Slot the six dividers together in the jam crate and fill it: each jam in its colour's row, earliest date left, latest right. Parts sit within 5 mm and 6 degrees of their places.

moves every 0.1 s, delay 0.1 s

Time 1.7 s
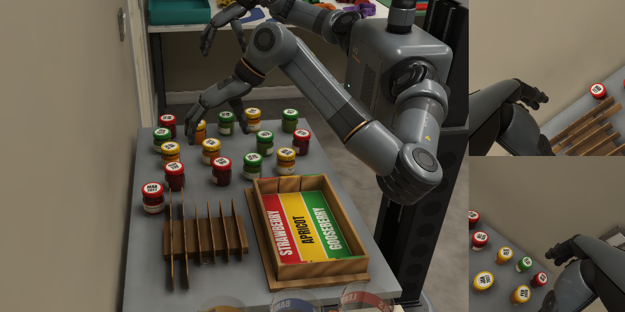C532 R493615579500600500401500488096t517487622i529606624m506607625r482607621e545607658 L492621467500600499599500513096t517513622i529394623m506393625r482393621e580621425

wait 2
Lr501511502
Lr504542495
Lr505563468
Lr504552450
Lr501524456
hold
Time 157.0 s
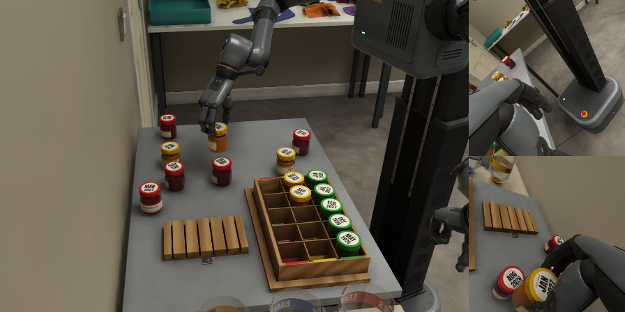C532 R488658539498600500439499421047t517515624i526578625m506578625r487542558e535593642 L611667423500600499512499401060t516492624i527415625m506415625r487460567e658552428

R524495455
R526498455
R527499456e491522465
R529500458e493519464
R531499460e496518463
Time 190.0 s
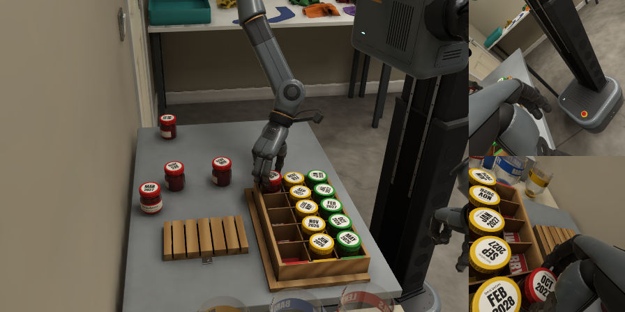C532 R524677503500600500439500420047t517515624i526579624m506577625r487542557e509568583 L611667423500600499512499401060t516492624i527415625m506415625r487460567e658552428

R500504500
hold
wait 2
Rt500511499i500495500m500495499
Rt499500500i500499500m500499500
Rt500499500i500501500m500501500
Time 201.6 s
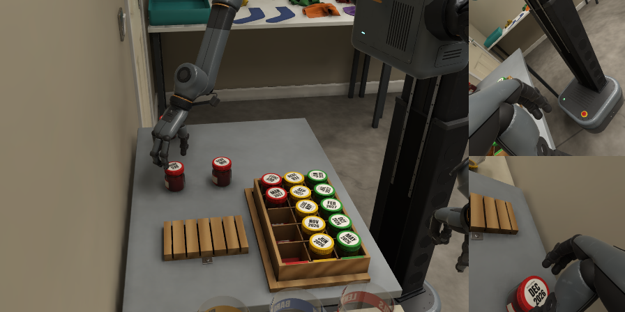C532 R457672521499600500440499420063t517507624i527586625m506587625r487540567e509567599 L611667423500600499512499401060t516492624i527415625m506415625r487460567e658552428

hold
hold
R501507500
R501514500
R501516500
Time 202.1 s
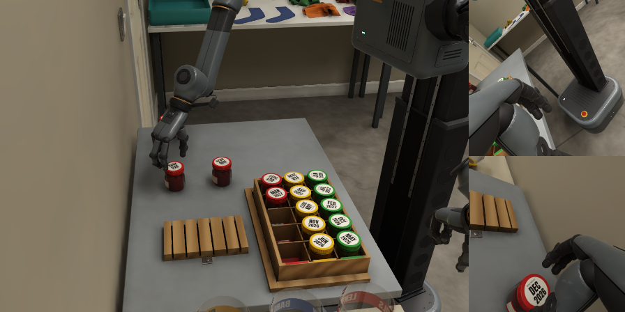C532 R457675521499600500440499420063t517507624i527586625m506587625r487540567e509568599 L611667423500600499512499401060t516492624i527415625m506415625r487460567e658552428

R501513500t500502500i500498500m500497500
R501509500t500507500i499492500m500492500
R501505499t500511500i499489500m500488500
Rt500511500i499488500m500488500
Rt500499500i500500499m500499500
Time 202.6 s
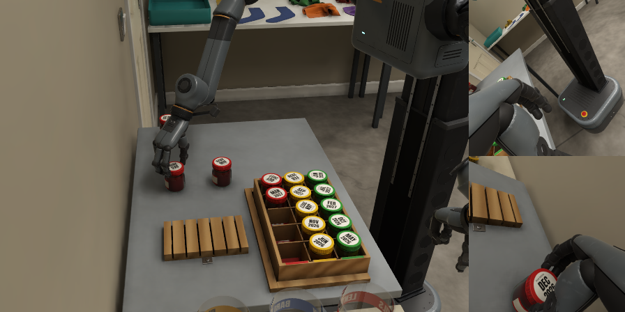C532 R458680521499600500439499420049t516513624i526579625m506579625r487540567e509575598 L611667423500600499512499401060t516492624i527415625m506415625r487460567e658552428

Rt501506499i500498499m500498499r500500499
Rt501515498i500495499m500495498r500500497
Rt502520497i499491499m500492497
Rt501518497r500500497
R500495500t501520497i499488499m500489498r500500497
R500487500m500489498r500500497
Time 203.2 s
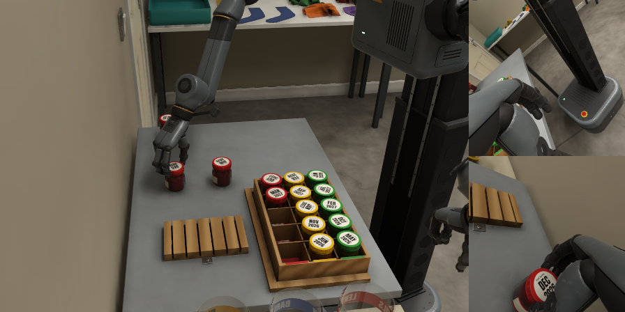C532 R458680521499600500440499420048t517514624i526578624m506578624r487540564e509575598 L611667423500600499512499401060t516492624i527415625m506415625r487460567e658552428

R503475497r500500497
R511465493r500500497
R520463486
R530468479i499489498r500501498
R537475474e501475490
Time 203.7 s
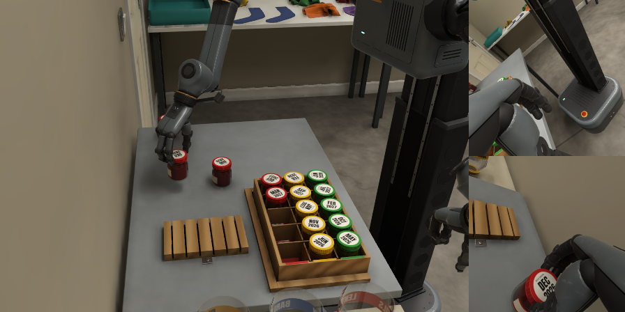C532 R462667518499600500439499420047t516514624i526577625m506577625r487540559e509562599 L611667423500600499512499401060t516492624i527415625m506415625r487460567e658552428

R540481472e501481487
R541486471r500501499e501486484
R542490471e501490481
R543493471e500496480
R543495470t502521496r500501499e500499477
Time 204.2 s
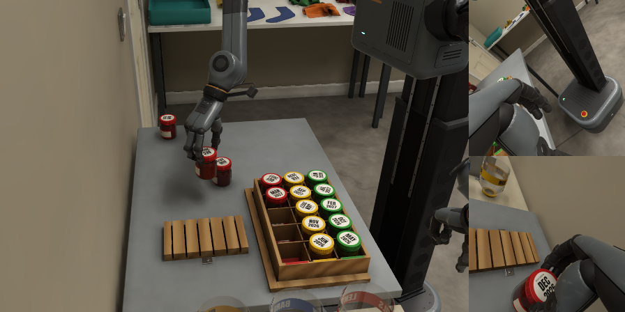C532 R484657503499600499439499420047t516514624i526577625m506577625r487542557e509553592 L611667423500600499512499401060t516492624i527415625m506415625r487460567e657552428

R543496470e502498472
R542497470
R542498470
R542499470e506504466
R542500471
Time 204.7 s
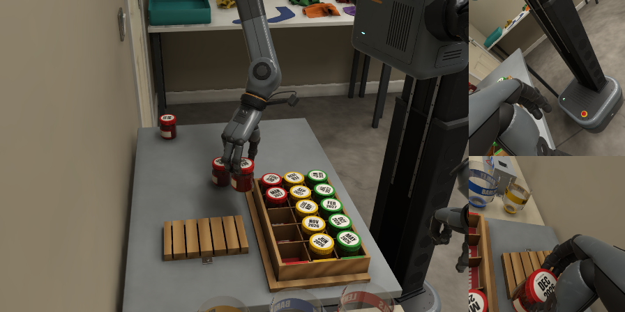C532 R507656486499600499439499421047t516514623i526577625m506577625r486543557e511553578 L611667423500600499512499401060t516492624i527415625m506415625r487460567e657552428

R540499472
R533500477
R523500484500500501500e508502479
R513499491
R505498497
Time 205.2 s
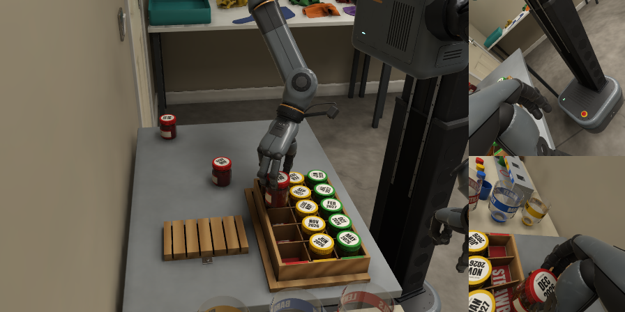C532 R527656473498600499439498421047t516514623i526577625m506577625r486543557e515556562 L611667423500600499512499401060t516492624i527415625m506415625r487460567e658552428

hold
R500499501
hold
R501505500499500499500
R501515499
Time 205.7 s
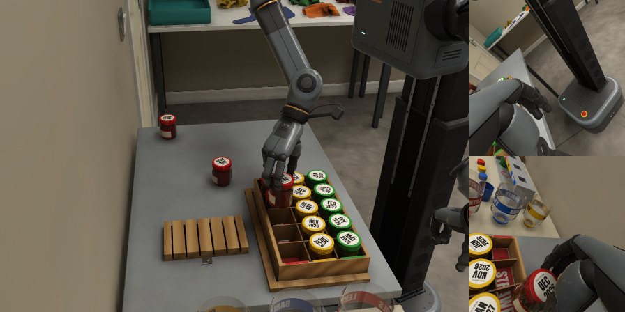C532 R528656472498600499439498421047t516514623i526577625m506577625r486543557e515556561 L611667423500600499512499401060t516492624i527415625m506415625r487460567e657552428

R501524499499500499500
R501529500e500527497
R501531501e502526495
R500530500e503524496
R501525500e503521497
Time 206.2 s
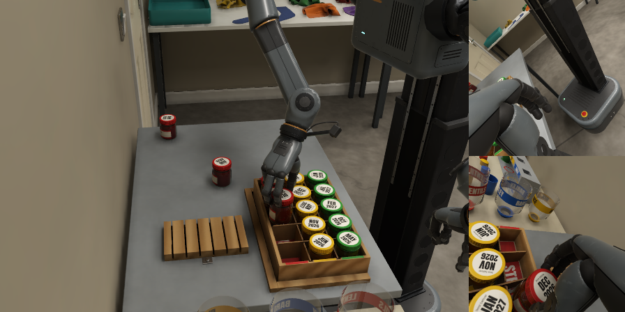C532 R529670471500600498439498421047t516514623i526577625m506577625r486543557e516567559 L611667423500600499512499401060t516492624i527415625m506415625r487460567e658552428

R501518501e502515500
R500510501499500500500e501509500
R500503500
hold
hold
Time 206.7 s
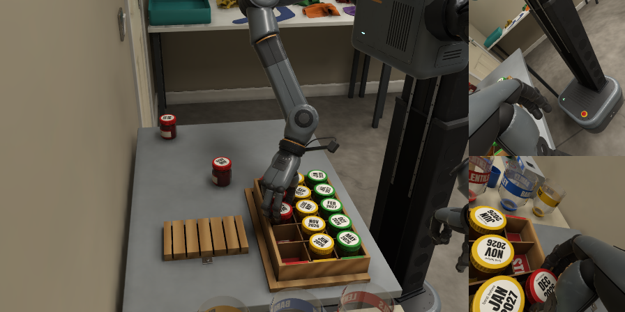C532 R529678471500600497439497420047t516514623i526577625m506577625r486543557e517574559 L611667423500600499512499401060t516492624i527415625m506415625r487460567e657552428

hold
Rt501511499i500495499m500495499
R500500501t500499500i500499500m500499500
Ri500501500m500501500
Rt500499500i500501500m500501500
Rt500499500i500502500m500502500
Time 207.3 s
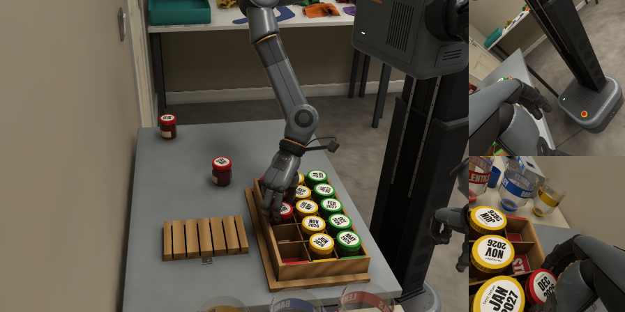C532 R529678471500600497440498420051t516512623i526579625m506579625r486543557e517574559 L611667423500600499512499401060t516492624i527415625m506415625r487460567e657552428

Rt500498500i500503500m500503500
Rt500495500i501505500m500506500r500499504
R500498500t500497500r500499505
R500491500t500499500m500503500r500499505
R498483502t500499500i500503500m500502500r500499505
R493479510m500502500r500499505
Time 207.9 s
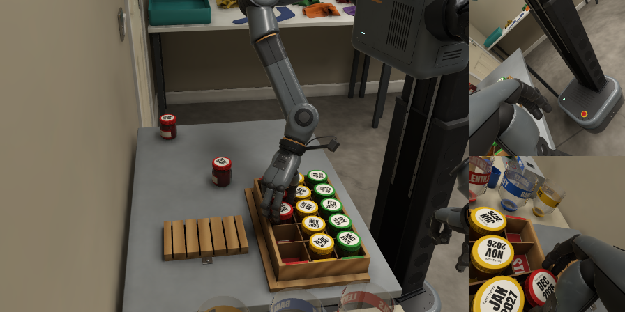C532 R529677471500600497439498420060t516508623i527584625m506585625r487542561e516573559 L611667423500600499512499401060t516492624i527415625m506415625r487460567e657552428

R486480520501500500500r500499504e491477519
R478486533e488479529
R473494541e487486539
R471499544e490491541
R470501544e493492540
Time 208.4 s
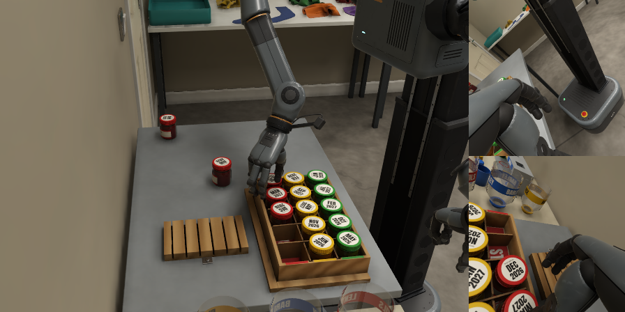C532 R521668482499600498439498420063t516507623i527586625m506587625r487540566e511564572 L611667423500600500512500401060t516492624i527415625m506415625r487460567e658552428

R470502544
R471502544501500500500
R471502544e501497541
R471503543e503495539
R472506542e505500536
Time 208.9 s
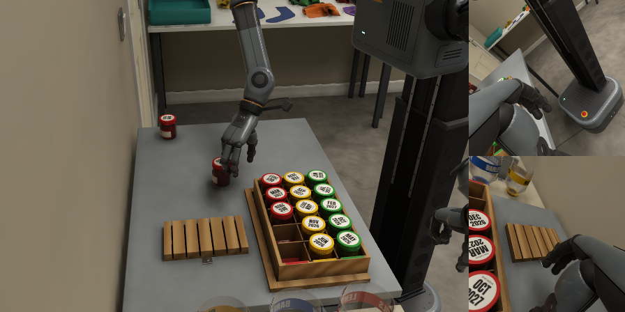C532 R503669509499600499440498420063t516507623i527586625m506587625r487540566e509561596 L611667423500600500512500401060t516492624i527415625m506415625r487460567e658552428

R474508537500500501500e505502531
R481508528e505506522
R488506518
R494503509
hold
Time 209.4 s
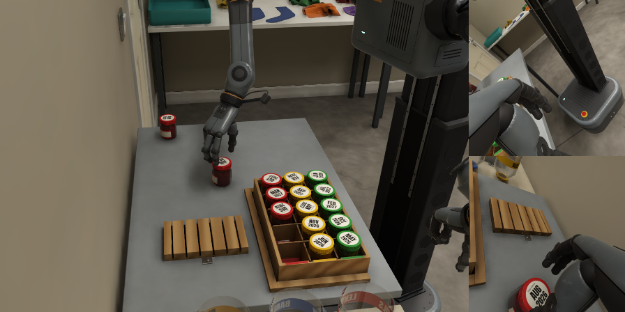C532 R491673527498600499440498420063t516507623i527586625m506587625r487540566e511563611 L611667423500600499512499401060t516492624i527415625m506415625r487460567e658552428

hold
hold
hold
hold
R501500499
hold
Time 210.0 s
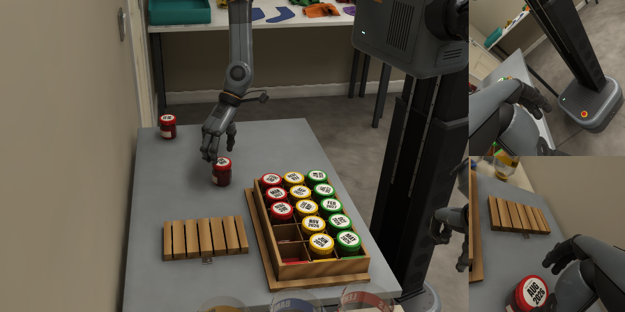C532 R490673527498600499440498420063t516507623i527586625m506587625r487540566e511563611 L611667423500600499512499401060t516492624i527415625m506415625r487460567e658552428

hold
R500501500
R500507500
R501513501
R500515501
R500514501t501503500i500497500m500497500
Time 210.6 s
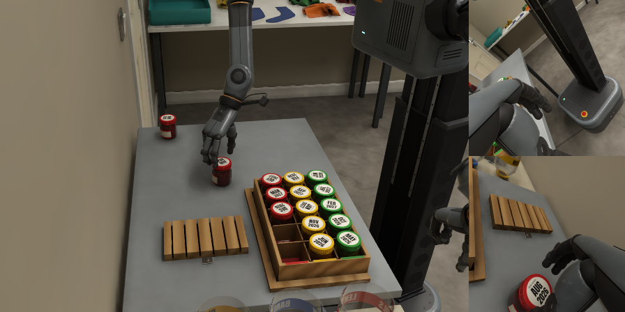C532 R491675527498600499440498420063t516507623i527586625m506587625r487540566e511565611 L611667423500600499512499401060t516492624i527415625m506415625r487460567e658552428

R500510500t501509500i499492500m500492500
R501505500t500513500i499488500m500488500
Rt500512500i499488500m500488500
Rt500502500i500499500m500500499
Rt501510499i500497499m500498498r500500498
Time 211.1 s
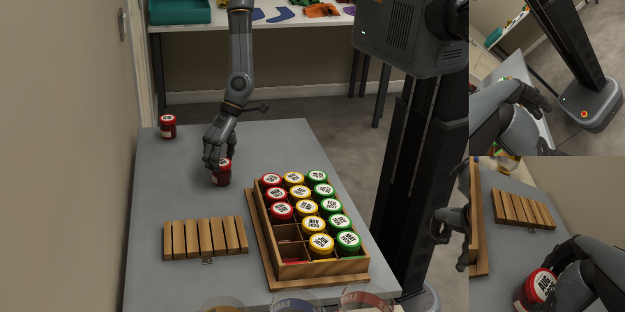C532 R491680527498600499440498420049t516514624i526578625m506578625r487540566e511570611 L611667423500600499512499401060t516492624i527415625m506415625r487460567e658552428

Rt502518498i500494499m500495498r500500497
Rt502519497i499492499m500492498
R500500500t502520497i499488499m500489498r500500497
R500496500m500488498r500500497
R500488500
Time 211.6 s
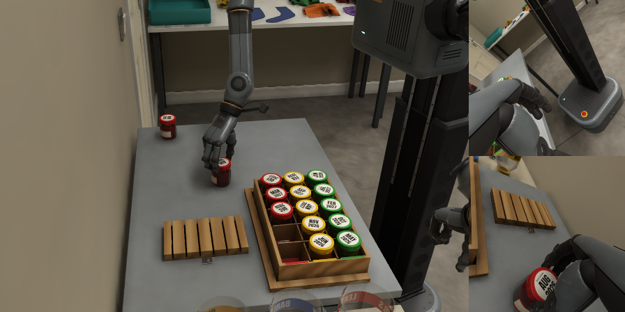C532 R491680527498600499440498420047t517516624i526579625m506579624r487540563e511570611 L611667423500600499512499401060t516492624i527415625m506415625r487460567e658552428

R502477496t502520496r500500497
R506467490
R510464481
R516468471501500500500i499489498m500490497r500501498
R521475463
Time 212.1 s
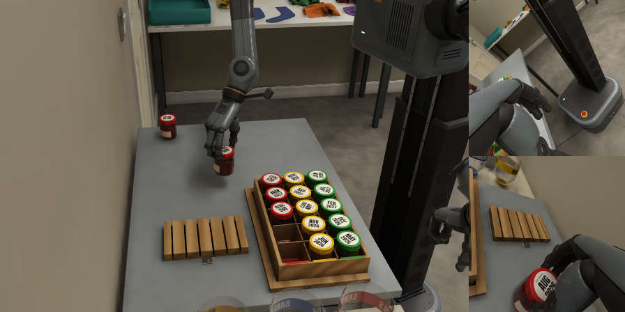C532 R494666521498600499440498420047t517515624i526578625m506578625r487540559e511559609 L611667423500600499512499401060t516492624i527415625m506415625r487460567e658552428

R522481460
R523486458r500501499
R524489457
R524492458e501496458
R523493457e504497456
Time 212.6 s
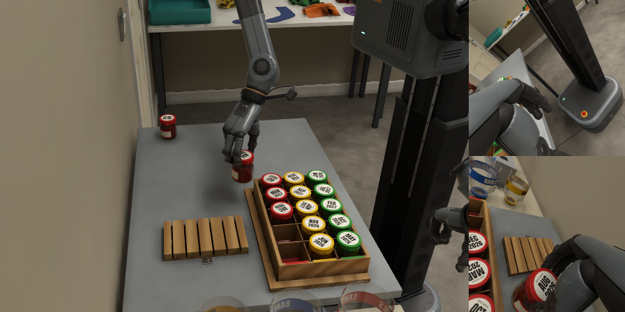C532 R505658501499600500439499420047t517515624i526578625m506578624r487542557e509553590 L611667423500600499512499401060t516492624i527415625m506415625r487460567e658552428

R524495456e506500457
R524496456e508502459
R524497457500500500500e511504459
R524498457e513505461
R523499458e515508462
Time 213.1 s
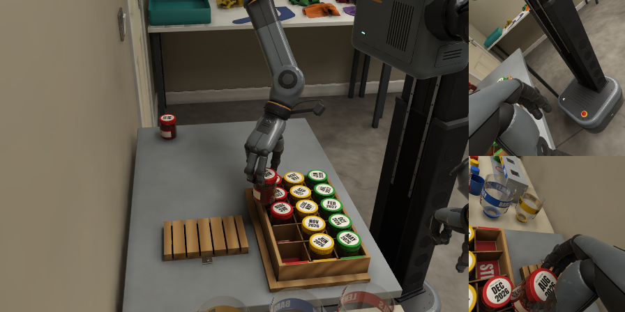C532 R519656477499600500439499420047t517515624i526578625m506578624r487542557e513554567 L611667423500600499512499401060t516492624i527415625m506415625r487460567e658552428

R522499460e517507464
R518499467e515506472
R513499476e511507481
R507499487e507503489
R503499496
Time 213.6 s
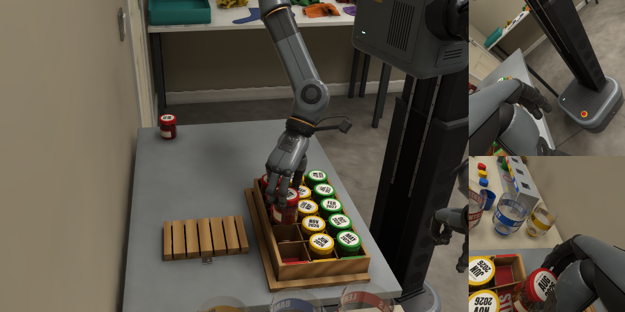C532 R530656457499600500439499421047t517515624i526578625m506578624r487542557e522557550 L611667423500600500512500401060t516492624i527415625m506415625r487460567e658552428

hold
hold
hold
hold
R501506500499500500500
R502514500498500499500
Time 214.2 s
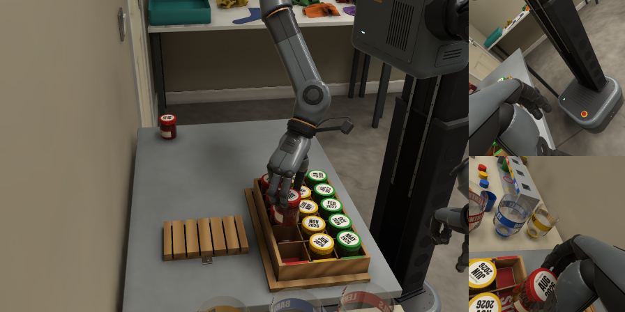C532 R530656456499600499439499420047t517515624i526578625m506578624r487542557e522558548 L611667423500600499512499401060t516492624i527415625m506415625r487460567e658552428

R501521500
R500525500
R501527501
R501525501
R501522500e501526503
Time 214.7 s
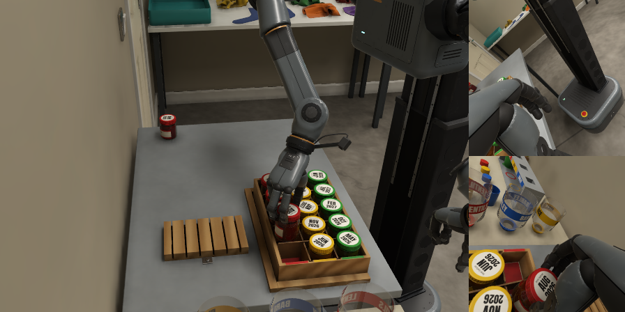C532 R531668456500600498439498420047t517515624i526578625m506578624r487542557e522568548 L611667423500600499512499401060t516492624i527415625m506415625r487460567e658552428

R500519500
R500514501
R500509500
R500505500
hold
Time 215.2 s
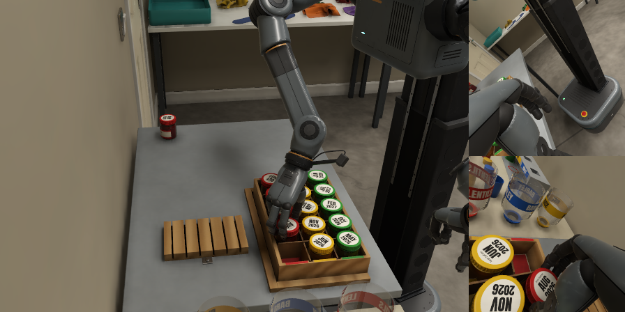C532 R531678456500600498439498420047t517515624i526578625m506578624r487542557e524579548 L611667423500600499512499401060t516492624i527415625m506415625r487460567e658552428

R500500501
hold
R500501500t502516498i499492499m500493499r500501499
R500500500t501505500i500497500m500498500r500501500
Rt500499500i500501500m500501500r500499500
